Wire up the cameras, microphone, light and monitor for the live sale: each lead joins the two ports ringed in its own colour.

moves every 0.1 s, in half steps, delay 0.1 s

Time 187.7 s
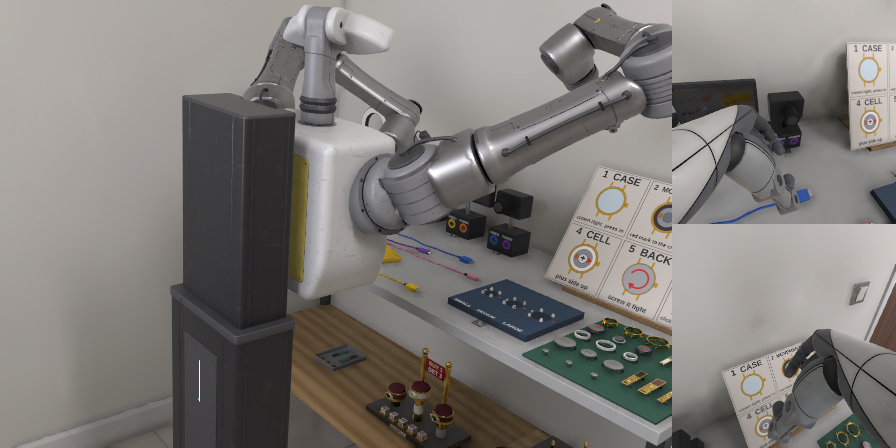C519 R640568619506581558599500489022t515524622i517577624m507547580r489544571e618528507 L586631679538581456424500435016t516472622i517426623m507453580r489457571e478543703

hold
L498518499t500501500
L499540496
L501562496
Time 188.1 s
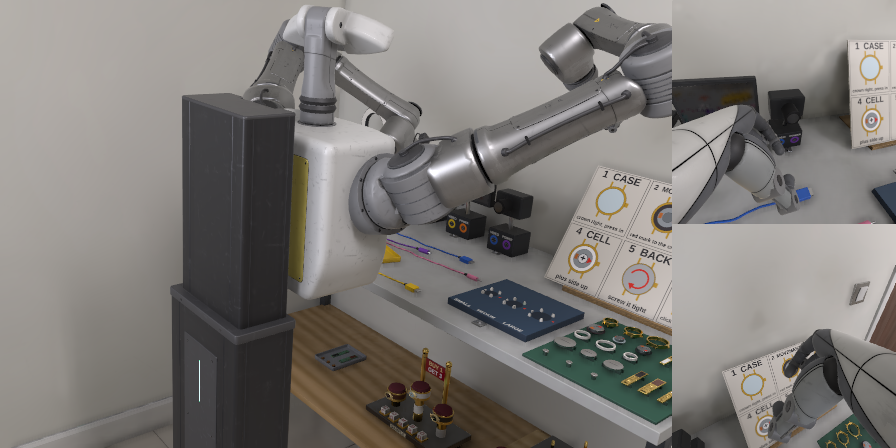C519 R640568620506581558599500489022t515524622i517577624m507547580r489544571e618528507 L585635679538581456424500435017t516473622i517426623m507453580r489457571e478547704

L501572498
L499576497
L499570497
L499558496
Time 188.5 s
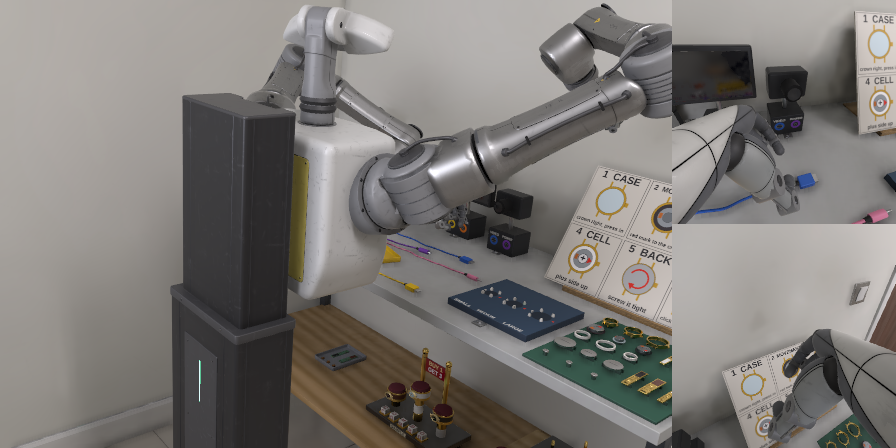C519 R640568620506581558599500489022t515524622i517577624m507547580r489544571e618528507 L586651679537581455424500435017t516473622i517426623m507453580r489457571e480562708

L499542497
L499522497
hold
hold
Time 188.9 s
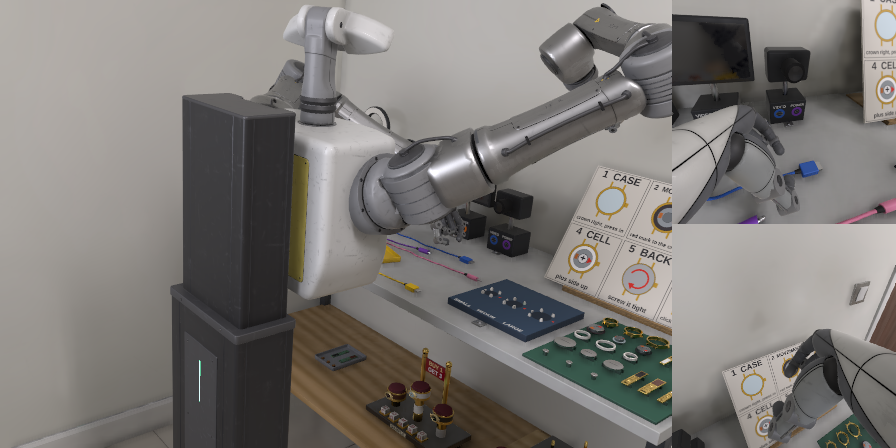C519 R640568620506581558599500489022t515524622i517577624m507547580r489544571e618528507 L586657679538581455424500435017t516473622i517426623m507453580r489457571e480568709

hold
hold
L513508486
L529520472t500499500e541524497
L534528467
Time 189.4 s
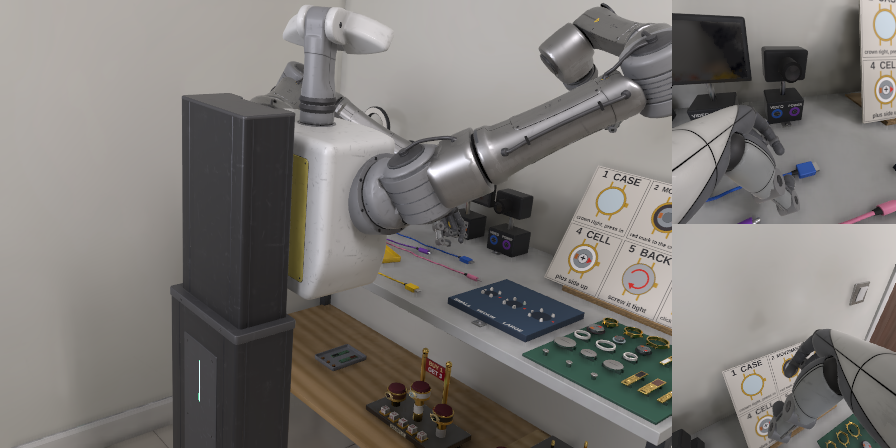C519 R640568620507581558599500489022t515524622i517577624m507547580r489544571e618528507 L589659676538581455424500435017t516473622i517426623m507453580r489457571e484571709

L529530472500502500500
L515532482
L505528491
L499516497
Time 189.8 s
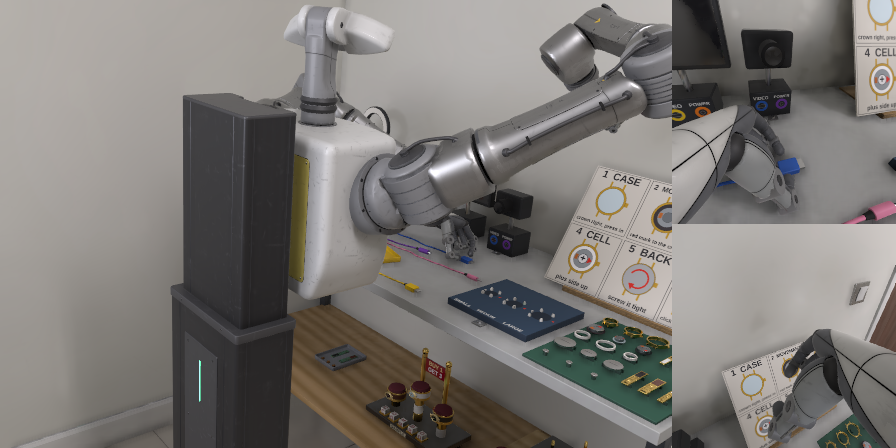C519 R640568620506581558599500489022t515524622i517577624m507547580r489544571e618528507 L593666672537581455423499436016t516472622i517426623m507453580r489457571e489577709

hold
L498504499
Li500501500
Lt500499501
Lt501496501i501504501
hold
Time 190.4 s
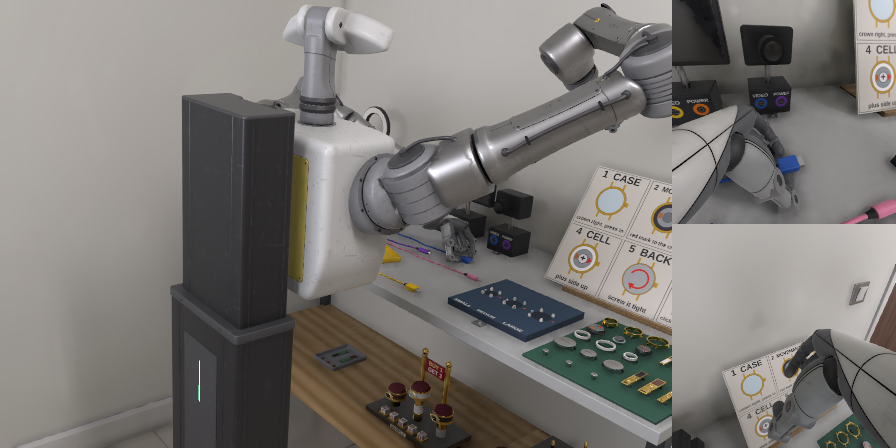C519 R640568620506581558599500489022t515524622i517577624m507547580r489544571e618528507 L593666672537581455423500436016t516472622i517426623m507453580r489457571e489578709

Lt501496500i501505500
Lt501495500i500505500
Li500505500
Lt501496500i500505500
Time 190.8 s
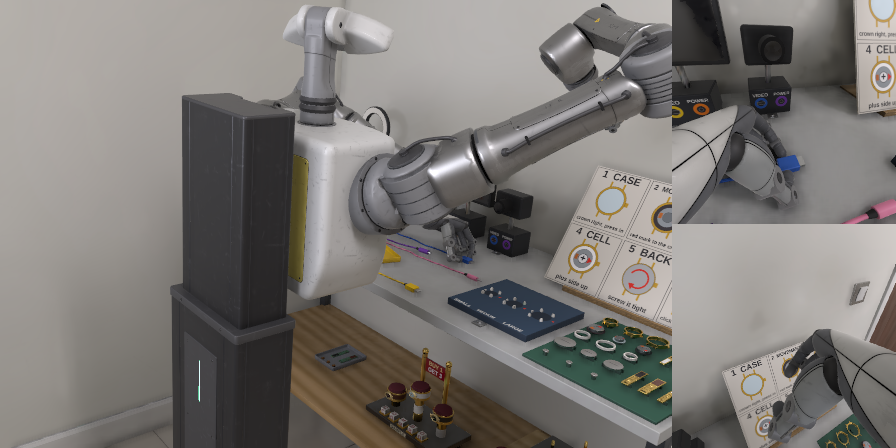C519 R640568620506581558599500489022t515524622i517577624m507547580r489544571e618528507 L593666672537581455423500436007t517466622i519432624m507453580r489457571e489578709

Lt500499500i500502499
Lt500495498i501506497m500500497r500500498
Lt500491497i501510495r500500497
Lt500491497m500500496r500500497
L498494499t500490498m500500497r500500497
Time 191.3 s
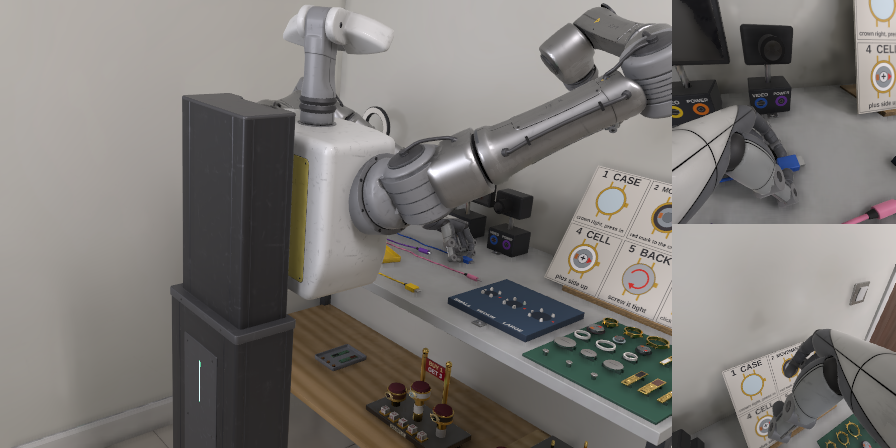C519 R640568620506581558599500489022t515524622i517577624m507547580r489544571e618528507 L593666672537581455423500436005t517465621i518434623m507453577r489457569e489578709

L498488499t500491498m500500497r500500497
L497480497t500492498i501507497m500500497r500500497
L497474497t500496499i501504499m500500497r500499497
L498470499t500497499i501503499m500500497r500499497
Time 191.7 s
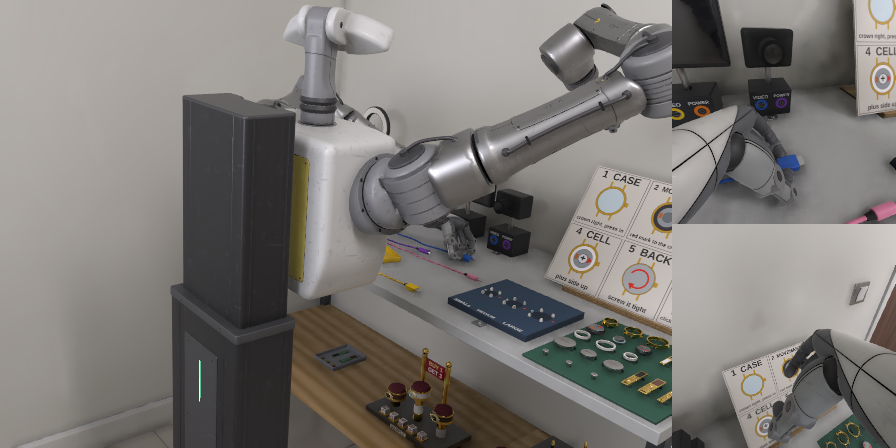C519 R640568620506581558599500489022t515524622i517577624m507547580r489544571e618528507 L593664672537581455423500436005t517465622i518434623m507453573r489456565e488575709

L498472499t500497499m500500497
L498480499t500496499m500499498r500499498
Lt500496499
hold
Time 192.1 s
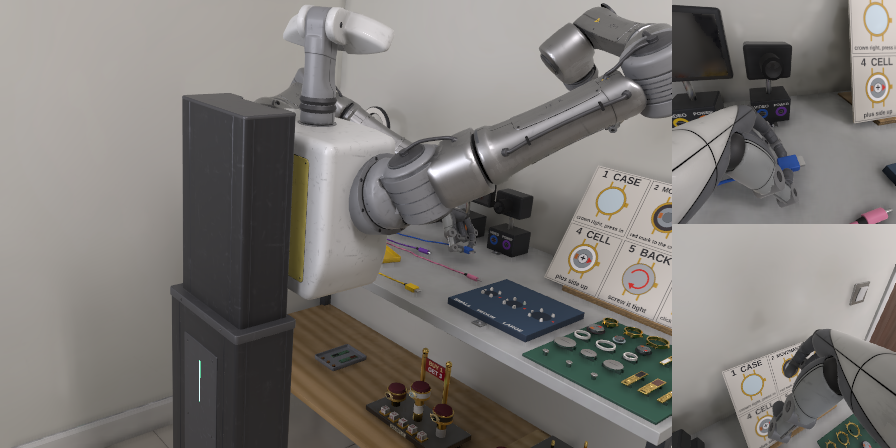C519 R640568620506581558599500489022t515524622i517577624m507547580r489544571e618528507 L593659672537581455423500436006t517466622i519433623m507453570r489455562e488572708

hold
hold
L500494500502490501500t500492498i501508497r500500501
L501488503502480501500t501486496i502514494
L503484503500472500500t501484494i502516492m500499499r500499500
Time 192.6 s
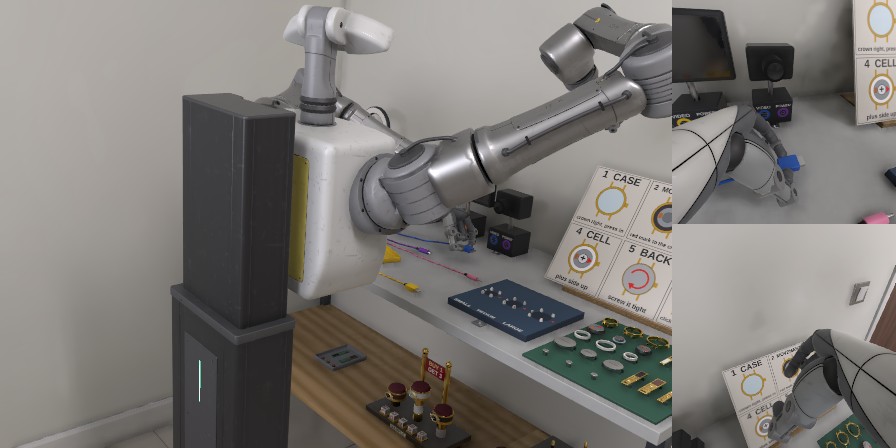C519 R640568620506581558599500489022t515524622i517577624m507547580r489544571e618528507 L593658673541582459430500429005t517465622i519434623m507452570r489455562e487574709

L505484504500468500500t501483494i503516492r500499499
L503486503502464501500t501481493i503518491m500499499r500499498
L503488503502464501500t502477491i504521489m500500499e527514494
L502490505500464500500t502474489i505524486
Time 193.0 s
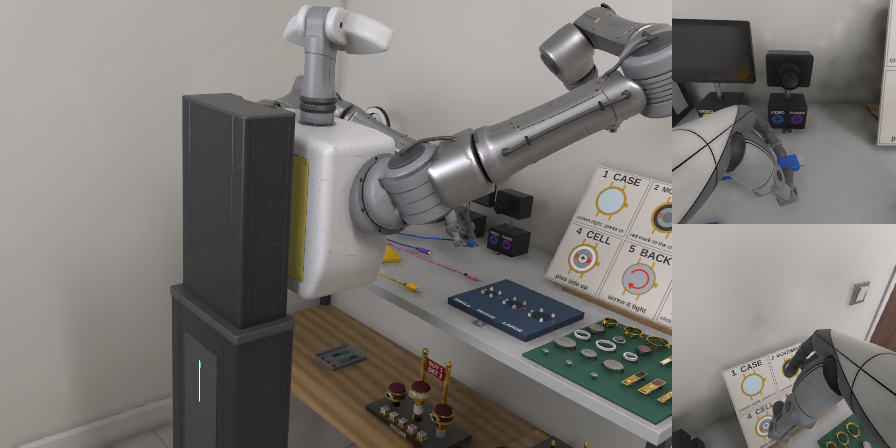C519 R640568620506581558599500489022t515524622i517577624m507547580r489544571e618528507 L595655675550582471450500414005t517465622i519434623m507451568r489453561e489577708

L503494503500462500500t503471486i506527483
L503496503502462501500t503468484i506530480
L504498501502462501500t504465481i507532477
L503500503502462501500t504465481
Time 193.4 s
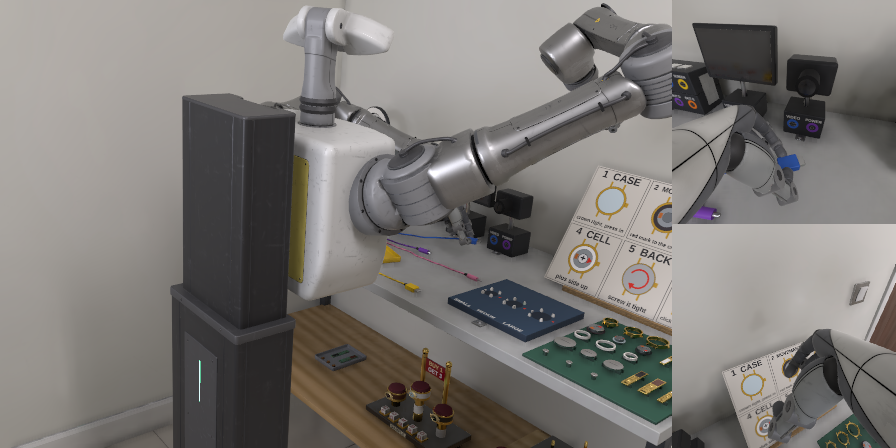C519 R640568620507581558599500489022t515524622i517577624m507547580r489544571e618528507 L596655676555582484472500404005t517464622i519434623m507451568r489453560e497581707

L503500503502462501500t504465481i507533477
L503500503500462500500t504465481
L506500502500460500500t504465481
L506500502502460501500t504466481
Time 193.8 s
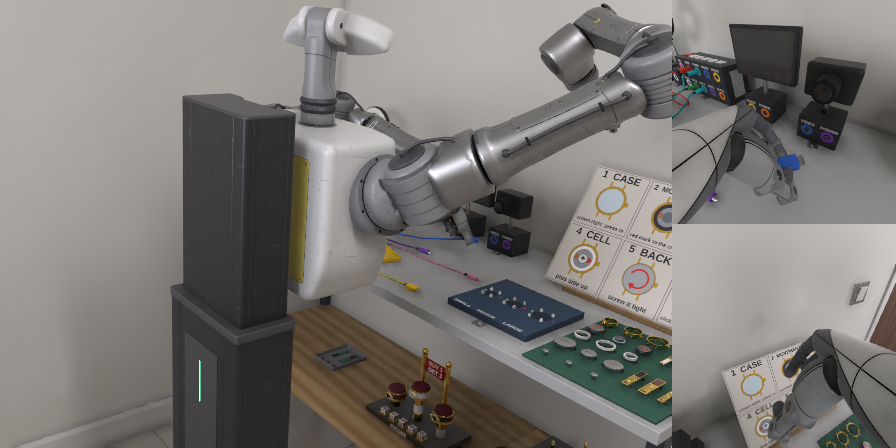C519 R640568620507581558599500489022t515524622i517577624m507547580r489544571e618528507 L597655678557582499499499400005t517464622i519434623m507451568r489453560e506585703

L506498502501462503500t504466481
L505498504499462502500t504466481
L505498504500462500500t504467483i507532479m500500499
L503500503500462500500t503471485i506529482r500500499e550502471
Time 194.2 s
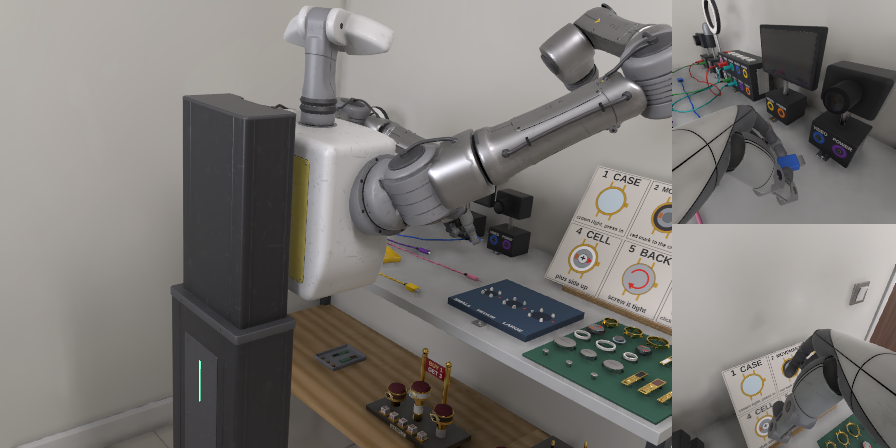C519 R640568620507581558599500489022t515524622i517577624m507547580r489544571e618528507 L598655679555582515527499404005t517464622i519434623m507451568r489453560e515588698

L503498503502462501500t502474488i505526485e553486469
L505498504501464503500t502473487e551484467
L505498504499466502500t503470484i506529481e547484467
L508500507500470500500t503470485i506529482e542482470
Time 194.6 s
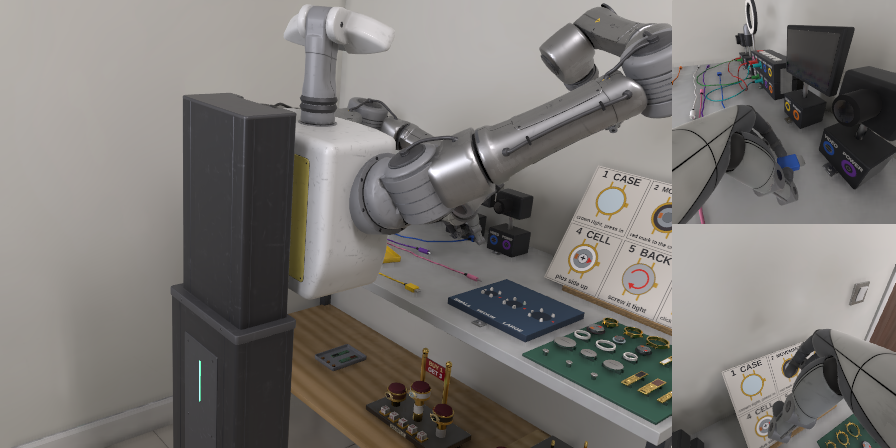C519 R640568619506581558599500489022t515524622i517577624m507547580r489544571e618528507 L599655681548583529551500414005t517464622i519434623m507452567r489454560e526585691

L513502511500472500500t502475488i505524486m500499499r500499499e540486469
L525508521500480500500t501481492i503520490m500499498e538484469
L532518530500490500500t501484493i503516492m500500499e532490475
L535518533500496500500t501482493i502518491r500500501
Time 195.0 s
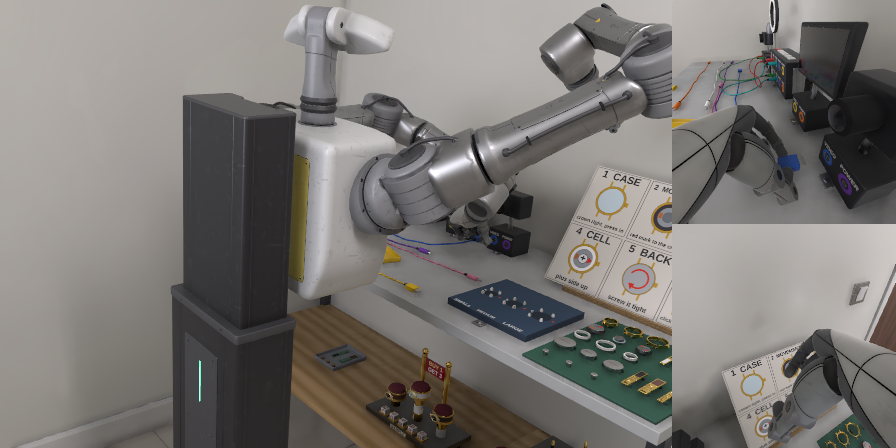C519 R640568619506581558599500489022t515524622i517577624m507547580r489544571e618528507 L604657685544583536564500423005t517464621i522434624m507451566r489453559e533581685

L530516529t501478491i500521488m500500501
L515510518t502475489i503524486
Lt503471486i505527483m500500501
Lt503472486
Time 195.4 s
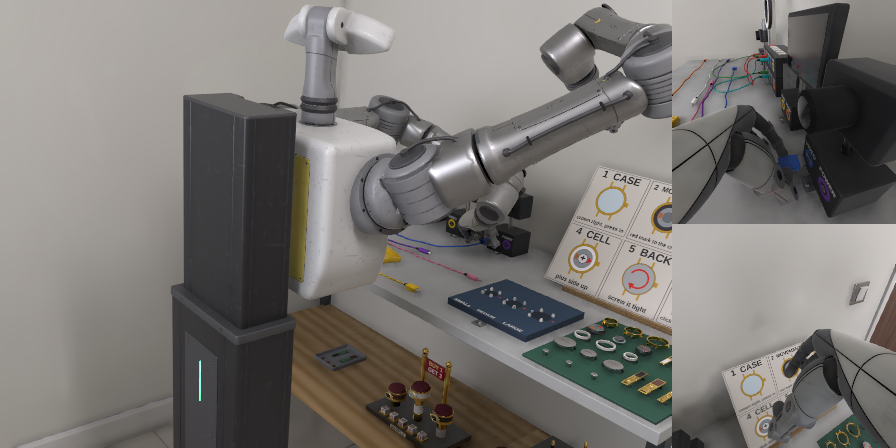C519 R640568620506581558599500489022t515524622i517577624m507547580r489544571e618528507 L609660689543583536564500423005t517464622i520434623m507451567r489453560e535583683

Lt502477490i503522488m500500499r500500499
L498498499t501482493i503517492
Lt501483494i503516493
Lt501483493m500500501r500500501
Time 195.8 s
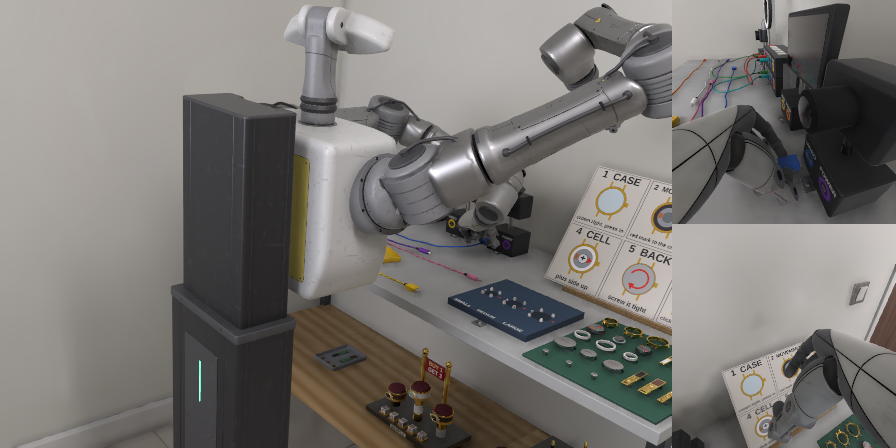C519 R640568619506581558599500489022t515524622i517577624m507547580r489544571e618528507 L609660689543583536564500423005t517464622i520434624m507451566r489453559e535583684

L497496501t501483493
Lt501483494i501516492
Lt501483494
Lt501483494
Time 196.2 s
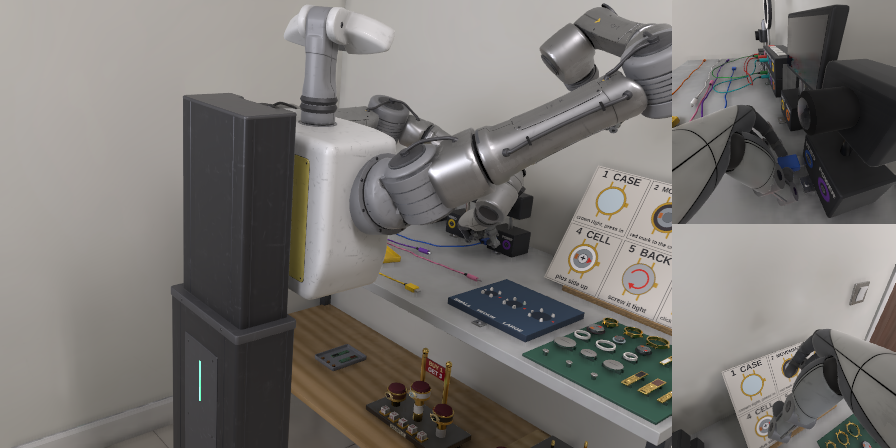C519 R640568619506581558599500489022t515524622i517577624m507547580r489544571e618528507 L609660689543583536564500423006t517464622i518434624m507451567r489453560e535583684

Lt501483493r500501500
L502498501499500502500t501483493
L506496502496498505500t501483493
L507496504496498505500t501483493
L506496508t501483493
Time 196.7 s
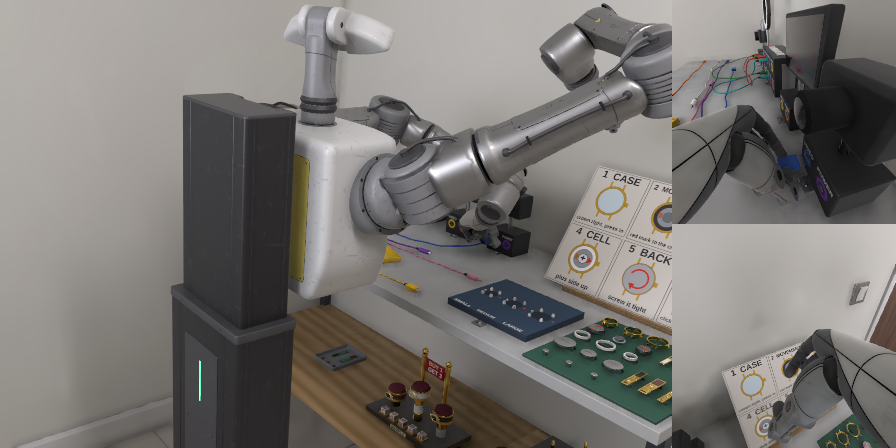C519 R640568619506581558599500489022t515524622i517577624m507547580r489544571e618528507 L610660690541584535565500424006t517464622i518434624m507451567r489454560e536583683

L503498510t501483493
L499500508t501483493
L495504509t501481493i503518491
L494506511t502478491i504521489
